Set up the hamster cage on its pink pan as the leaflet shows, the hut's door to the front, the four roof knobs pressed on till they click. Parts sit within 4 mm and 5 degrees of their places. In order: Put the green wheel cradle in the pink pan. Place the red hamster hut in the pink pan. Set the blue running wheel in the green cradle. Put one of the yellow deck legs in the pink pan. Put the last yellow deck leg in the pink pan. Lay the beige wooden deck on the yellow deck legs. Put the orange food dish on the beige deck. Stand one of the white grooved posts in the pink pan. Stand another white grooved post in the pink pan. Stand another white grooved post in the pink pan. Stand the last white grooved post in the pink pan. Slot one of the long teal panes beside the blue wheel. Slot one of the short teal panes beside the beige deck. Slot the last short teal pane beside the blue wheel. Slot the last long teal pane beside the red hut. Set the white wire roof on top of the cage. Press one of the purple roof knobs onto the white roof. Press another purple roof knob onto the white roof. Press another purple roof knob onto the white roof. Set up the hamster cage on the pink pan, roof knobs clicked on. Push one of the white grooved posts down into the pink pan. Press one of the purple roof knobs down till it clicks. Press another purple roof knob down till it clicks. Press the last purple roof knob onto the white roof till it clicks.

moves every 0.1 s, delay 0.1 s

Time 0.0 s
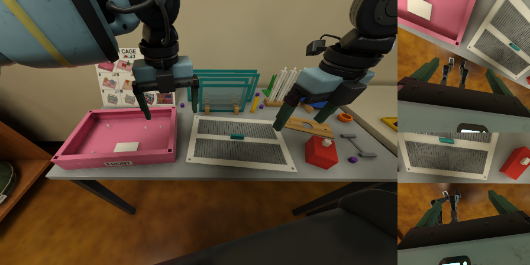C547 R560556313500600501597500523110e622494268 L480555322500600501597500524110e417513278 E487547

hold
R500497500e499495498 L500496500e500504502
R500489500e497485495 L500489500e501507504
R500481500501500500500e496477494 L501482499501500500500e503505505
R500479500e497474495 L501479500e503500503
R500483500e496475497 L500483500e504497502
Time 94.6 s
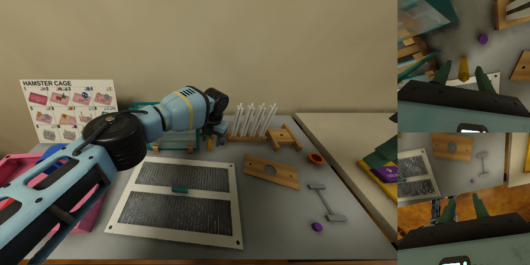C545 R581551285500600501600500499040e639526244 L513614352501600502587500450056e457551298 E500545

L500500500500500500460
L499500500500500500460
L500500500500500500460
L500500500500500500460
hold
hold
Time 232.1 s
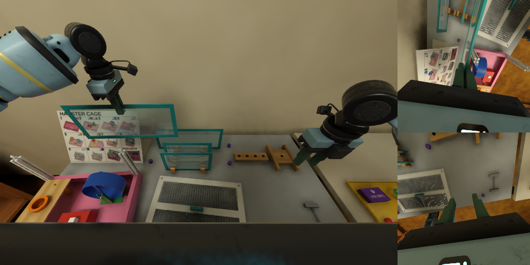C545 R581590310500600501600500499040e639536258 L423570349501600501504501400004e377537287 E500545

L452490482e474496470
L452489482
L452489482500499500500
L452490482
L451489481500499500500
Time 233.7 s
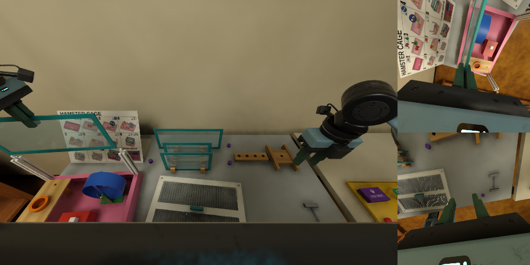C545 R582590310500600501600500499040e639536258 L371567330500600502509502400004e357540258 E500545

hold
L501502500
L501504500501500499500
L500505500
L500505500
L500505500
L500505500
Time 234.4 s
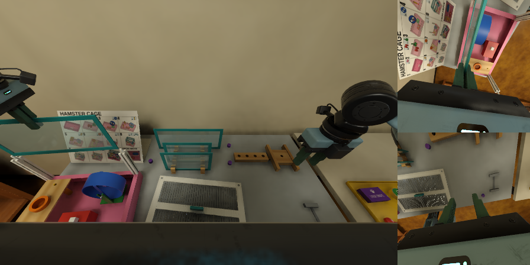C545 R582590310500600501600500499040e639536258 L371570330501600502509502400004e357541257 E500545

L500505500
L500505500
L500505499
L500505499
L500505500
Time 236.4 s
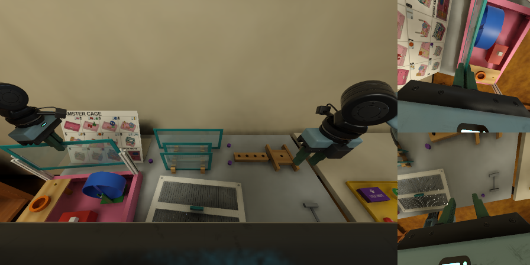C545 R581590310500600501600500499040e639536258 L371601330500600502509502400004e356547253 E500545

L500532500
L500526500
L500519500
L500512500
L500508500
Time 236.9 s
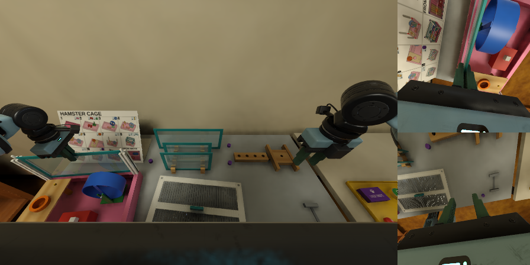C545 R582590310500600501600500499040e639536258 L371615330500600502509502400004e356550254 E500545

hold
L501501500
hold
hold
L500500500
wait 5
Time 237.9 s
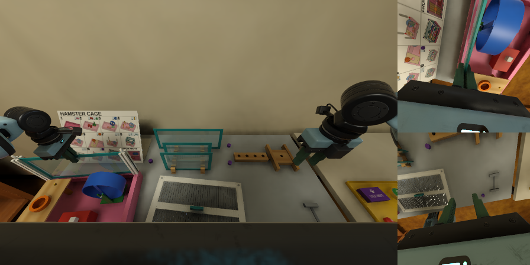C545 R581590310500600501600500499040e639536258 L371616330500600502509502400004e356551254 E500545

hold
hold
L500500500500500500520
hold
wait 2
L500498500
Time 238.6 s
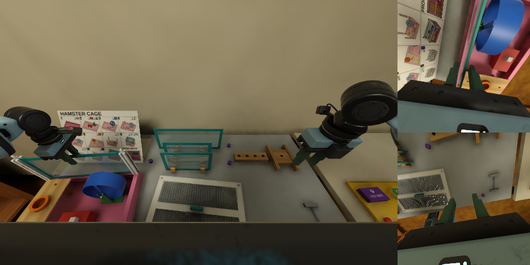C545 R581590310500600501600500499040e639536258 L371616330500600502509502400024e356551254 E500545

L500490500
L500480500500499500500
L500468500500496500500
L501460500500492500504
L500459500500486500500
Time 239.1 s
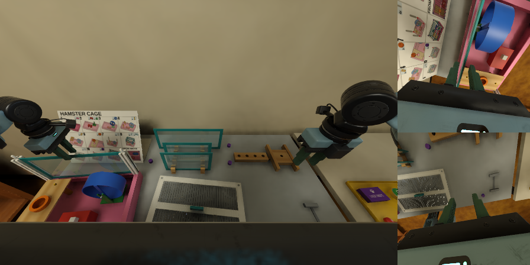C545 R581590310500600501600500499040e639536258 L371603330500600503515503401027e356548253 E500545

L501461500500483500500
L502464501500482500500
L504467502500481500500
L507471503499481500500
L511474503499481500500
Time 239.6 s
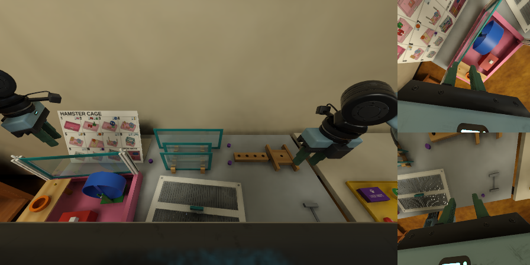C545 R581590310500600501600500499040e639536258 L373584331500600503548502412028e356545255 E500545

L514478504500481500500
L516481504500482500500e504492510
L518485505500482500500
L522488506500481500500
L525493506500481500500
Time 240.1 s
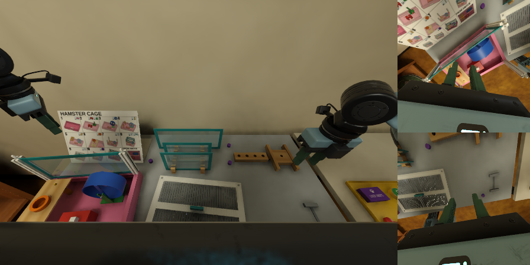C545 R581590310500600501600500499040e639536259 L382574333500600502576502435028e359542262 E500545

L528496508500482501500
L531500509500482501500
L533503509500481500500
L535505509500481500500
L537507509500481500500
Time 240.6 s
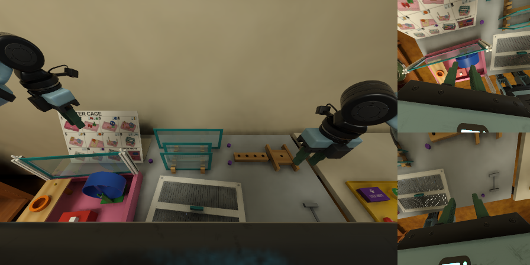C545 R581590310500600501600500499040e639536258 L400574338499600502594502466028e364541272 E500545

L537508510500481500500e514498521
L537507510500481500500
L537506510501481500500
L537508510501481500500
L536508510500482500500
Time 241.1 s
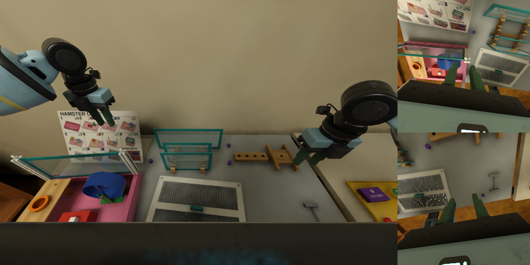C545 R581590310500600501600500499040e639536258 L420578343498600502600502501028e373541284 E500545

L536507510500482500500
L537507510500481500500
L537507509500481499500e523499520
L537507509501481499500
L537507510501481500500
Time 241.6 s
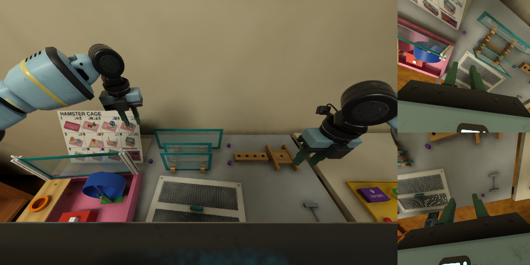C545 R581590310500600501600500499040e639536258 L441582349499600501593500536028e386542296 E500545

L537507510500482500500
L537507510500482500500
L537508510501481500500
L536509509501481500500
L534510509500481500500
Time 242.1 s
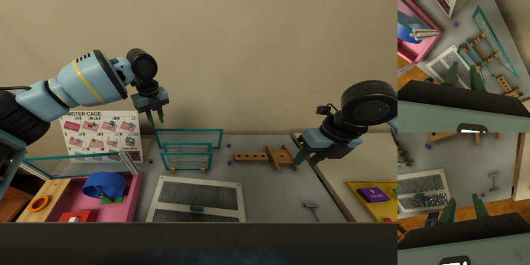C545 R581590310500600501600500499040e639536258 L461587354499600500575500567028e402544305 E500545

L531511509500482500500e528501510
L528514508501482500500
L525517507501481500500
L522521505500481499500
L520522505500482499500
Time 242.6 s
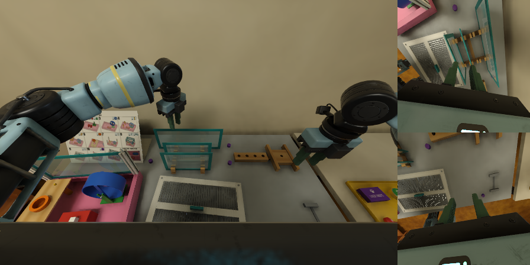C545 R581590310500600501600500499040e639536258 L476595358500600499546501589028e416547310 E500545

L517524504501482500500
L514527503500481500500
L510530503500481500500
L507532502500482500500
L505530501501484500500e505513499
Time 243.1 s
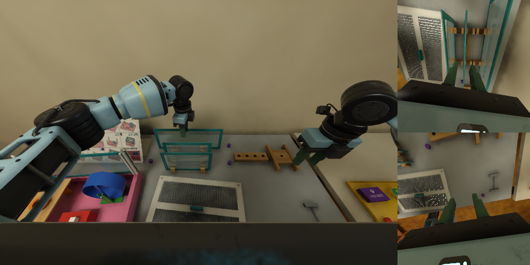C545 R581590310500600501600500499040e639536258 L483611360500600499512501599028e424555311 E500545

L503526500501487500500e503510499
L501520500500493499500
L500515500500497499500
L500508500
L500502500
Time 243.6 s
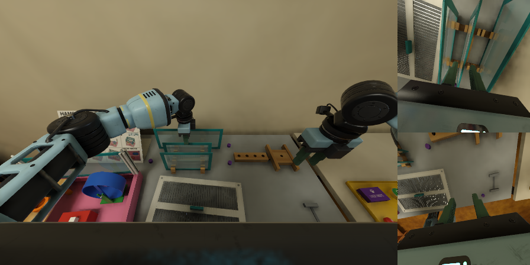C545 R581590310500600501600500499040e639536258 L484621360501600499499501600028e425560310 E500545

hold
hold
L500507500
L500515500499500500500
L500521500
L500523500
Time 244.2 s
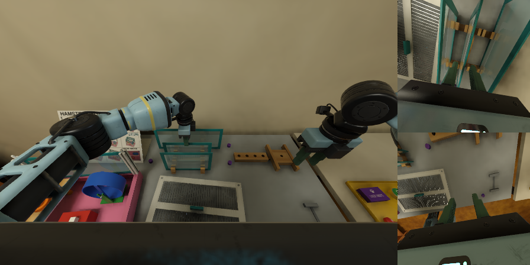C545 R582590310500600501600500499040e639536258 L484625360501600499499501600028e426563310 E500545

L500519499
L500513499
L500506500
hold
hold
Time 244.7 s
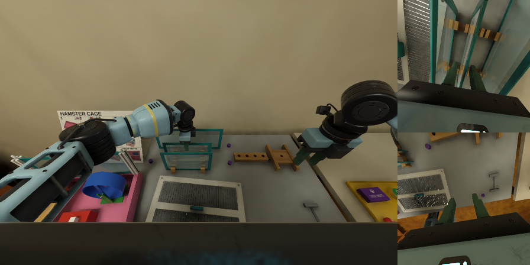C545 R581590310500600501600500499040e639536258 L484632360501600498499502600028e427566309 E500545

L500500500500501500472
hold
hold
hold
hold
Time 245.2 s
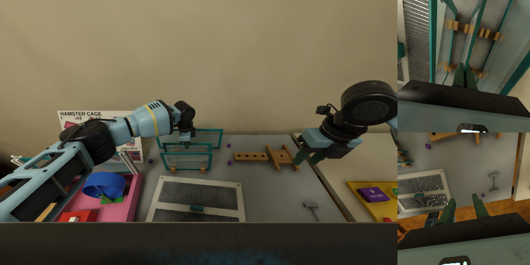C545 R581590310500600501600500499040e639536258 L484632360501600498500502600004e427566309 E500545

hold
L500492500
L500483500
L500470500e496483503
L500461500e495478504
L500454500e495476504
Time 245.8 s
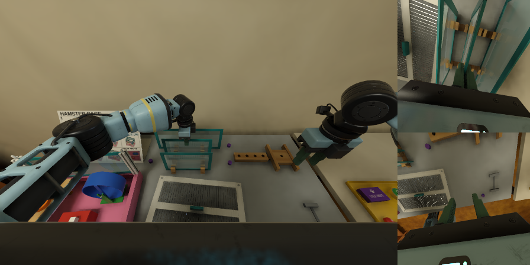C545 R582590310500600501600500499040e639536258 L484620360501600499500501600004e425560310 E500545

L500453499e496476503
L500450500
L500449500
L500451500
L500450500
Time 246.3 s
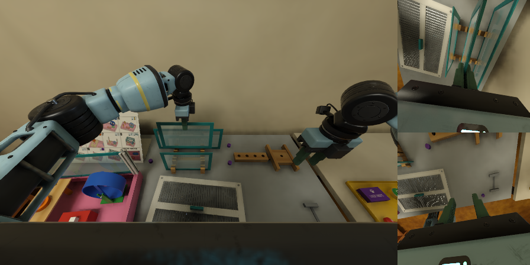C545 R582590310500600501600500499040e639536258 L484593360501600499500501600004e424547311 E500545

L500450500
L501451500e506471499
L500452500
L500455500e507471497
L500465500e506473496
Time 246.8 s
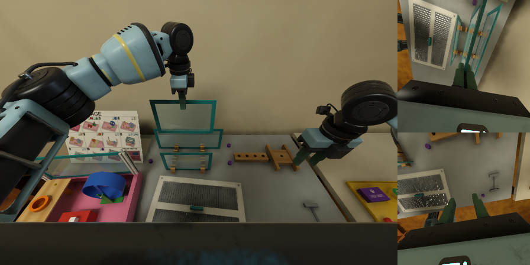C545 R581590310500600501600500499040e639536258 L484567359501600498500502600004e427531310 E500545

L500476500e505480496
L500488500
L500496500
hold
hold
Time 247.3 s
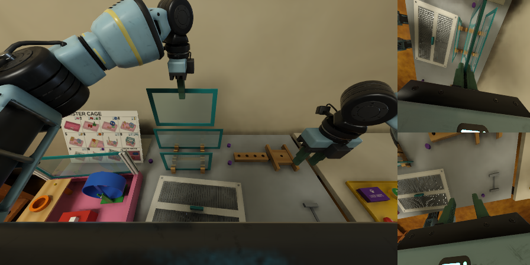C545 R581590310500600501600500499040e639536258 L484561359501600498500502600004e429526310 E500545

hold
B499502500
B498505500
B497509500
B496513500
B494516500
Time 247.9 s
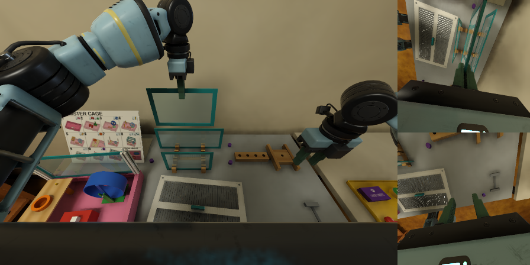C545 R581590310500600501600500499040e638536258 L484561359501600498500502600004e427526309 E500545

B493519500
B492523500
B491526500
B490528499
B489530499
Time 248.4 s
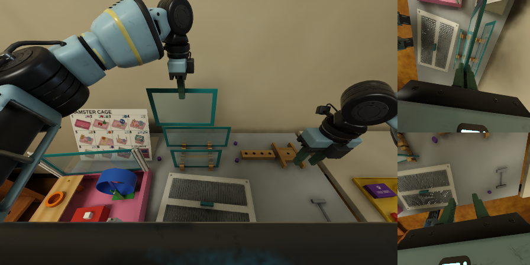C545 R581590310500600501600500499040e637536258 L484561359501600498500502600004e427526309 E500545

B489533500
B488535500
B487536500
B487537500
B487538500
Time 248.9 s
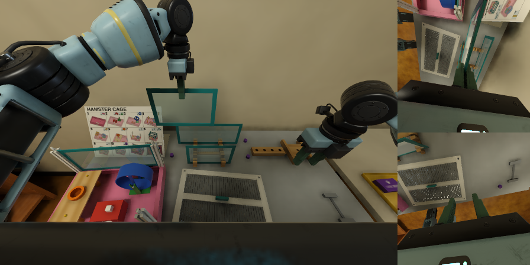C545 R582590310500600501600500499040e637536258 L484561359501600498500502600004e427526309 E500545

B487538499
B487538499
B487538500
B487537500
B487536500
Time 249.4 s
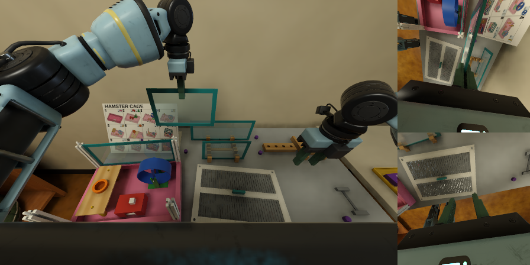C545 R581590310500600501600500499040e637536258 L484561359501600498500502600004e427526309 E500545

B487535500
B488533500
B489531500
B490528500
B491526499
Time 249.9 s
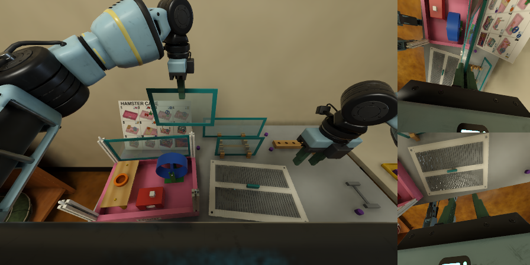C545 R582590310500600501600500499040e638536258 L484561360501600498500502600004e427526309 E500545

B492523499
B493520500
B494517500
B495514500
B497510500
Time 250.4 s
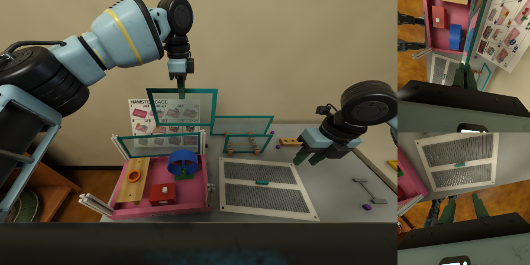C545 R582590310500600501600500499040e639536258 L484561360501600498500502600004e428526309 E500545

B498506500
hold
hold
hold
hold
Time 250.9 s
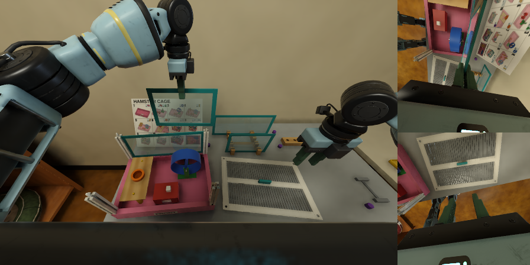C545 R581590310500600501600500499040e639536258 L484561359501600498500502600004e428526310 E500545

hold
L493499497500504500500
L485499493500508500500e480496497
L475500488500512500500e469493494
L468500485500516500500e462497492
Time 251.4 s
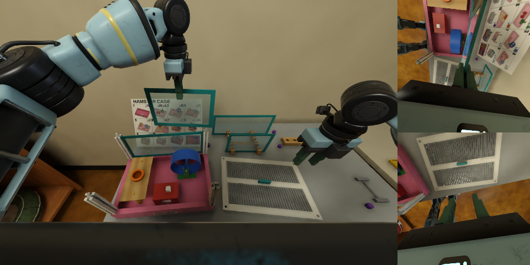C545 R581590310500600501600500499040e639536258 L479560357501600499509501600004e420525308 E500545

L465498483500518500500e461498489
L465500483500519500500e461495486
L465498483500519500500e462494484
L465500482499519500500e464501485
L465499483500519500500e466504484
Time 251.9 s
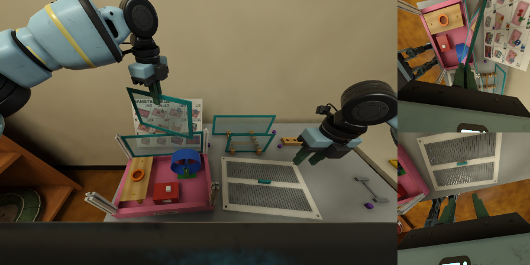C545 R582590310500600501600500499040e639536258 L460560348500600500543500590004e399524301 E500545

L465497484500519500500e467504482
L464499483500519500500e469505481
L465500483500519500500e469505480
L465498483500519500500e471498476
L465500483499519500500e472499475
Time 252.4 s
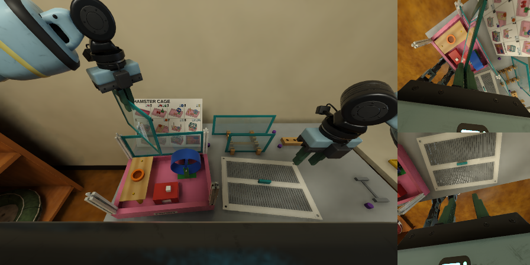C545 R582590310500600501600500499040e639536258 L441560339500600501572499569004e382526289 E500545

L465497483500519499500e473501474
L465501483500519500500
L465499483500518500500
L466498483500518500500
L467500484500519500500
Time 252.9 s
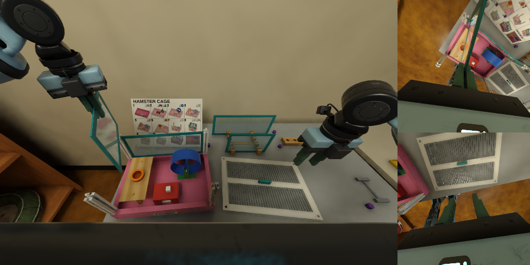C545 R581590310500600501600500499040e639536258 L421559329501600502592499539004e368529275 E500545

L470503486500519500500
L479509490499516500500
L489515494499513500500
L496516498500508500500
L499513500
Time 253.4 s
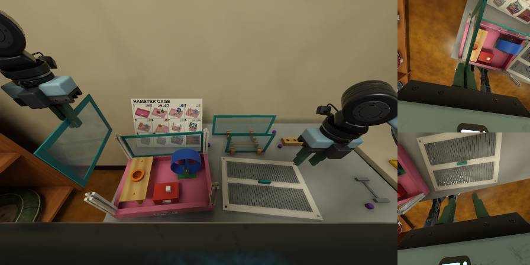C545 R582590310500600501600500499040e639536258 L410564324501600502600499510004e362534266 E500545

L500508500
hold
hold
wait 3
L501499501
hold
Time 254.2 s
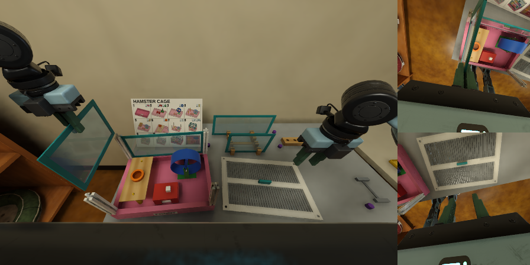C545 R581590310500600501600500499040e639536258 L410567324501600502600499509004e362535266 E500545

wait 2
L500501499
L501503499
L501505500
L500505500
L500505500
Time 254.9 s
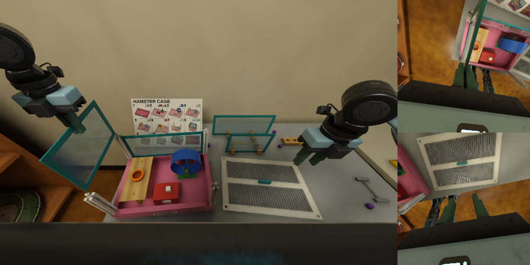C545 R581590310500600501600500499040e639536258 L410569324501600502600499509004e361535266 E500545

L500505500
L500506500
L500506500
L500505499
L500504500e499497497
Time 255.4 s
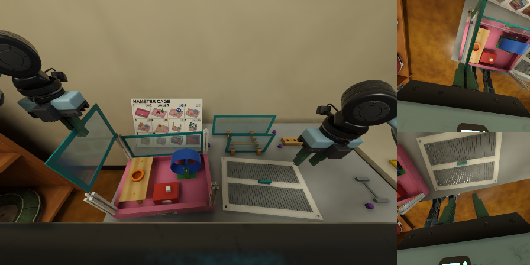C545 R581590310500600501600500499040e639536258 L410572324501600502600499509004e361536265 E500545

L500505500e500499499
L500505500e500502500
L500506500e499502499
L499504500
L500504500
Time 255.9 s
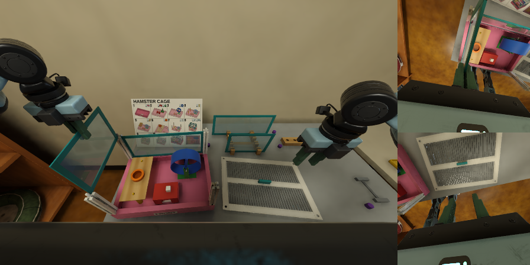C545 R581590310500600501600500499040e639536258 L410575324501600502600499509004e361537265 E500545

hold
hold
L500499500
hold
L500504500
L500513500
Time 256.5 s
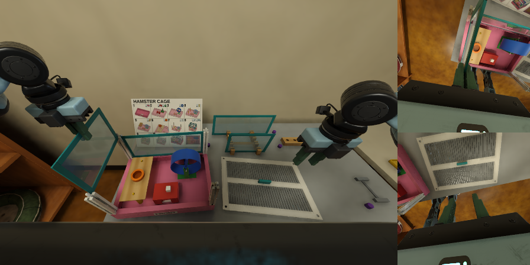C545 R581590310500600501600500499040e639536258 L410576324501600502600499509004e361537265 E500545

L500523499
L500529500
L500533500
L500534500
L500534499
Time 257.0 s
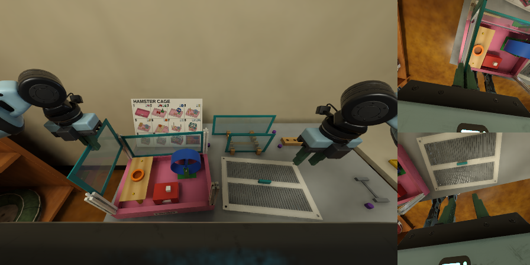C545 R581590310500600501600500499040e639536258 L410593324500600502600499509004e360542264 E500545

L500534499
L500534499
L500533500e501506502
L500529500
L500522500
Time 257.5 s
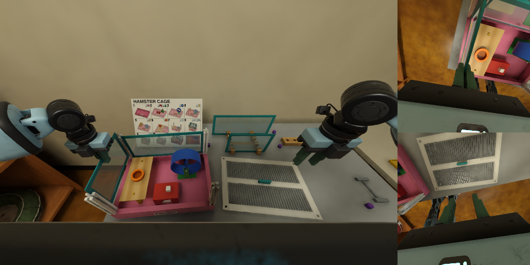C545 R582590310500600501600500499040e639536258 L410611324500600502600499509004e360547264 E500545

L500515500
L500510500
L500506500
L500502500
hold
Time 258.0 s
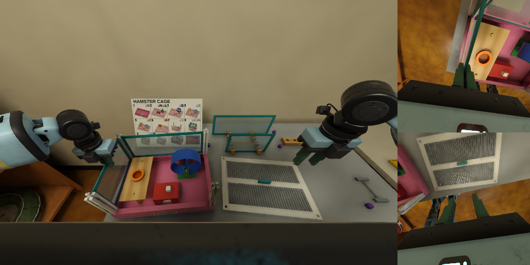C545 R581590310500600501600500499040e639536258 L410616324500600502600499509004e360549265 E500545

L500500500
hold
R500501503500498500488 L500500500500500500520
R499503508500495500500
R497505515500491500500 L500495500
R496508522500486500500 L500485500
R495509527500483499500 L501472499
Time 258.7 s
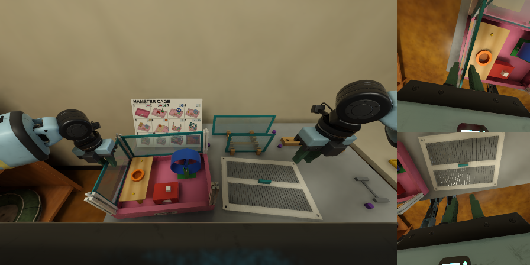C545 R581592315500600501599500510028e637535264 L410615324500600502600500509024e360548265 E500545

R495510528500482499500 L502460496500501500500
R495510529501482500500 L506456487500502500500
R495510528501482500500 L512460475500504500500
R495510528501481499500e486497521 L514469471500505500500
R495510529501481499500 L512478477499505500500
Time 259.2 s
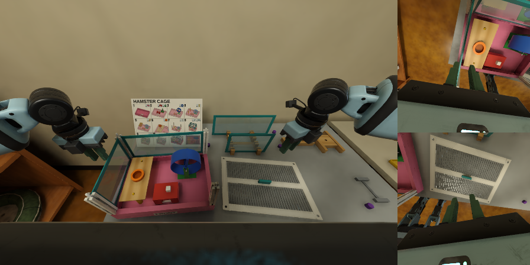C545 R578598330501600501590499543028e630535276 L413594317501600503600499505024e358543260 E500545

R495509530501482500500 L507487486499503500500
R495511529500482500500 L503496494
R495510529500482499500
R495509529501482500500
R495509529501482500500
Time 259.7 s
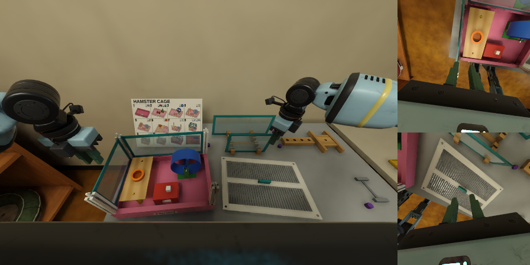C545 R575603347501600501570498572028e621537287 L416589312501600502600499501024e358542260 E500545

R495510528501481500500
R495510529501481500500e481503518
R495510529501482499500 Le500497500
R495510529501482499500
R495510529501482500500
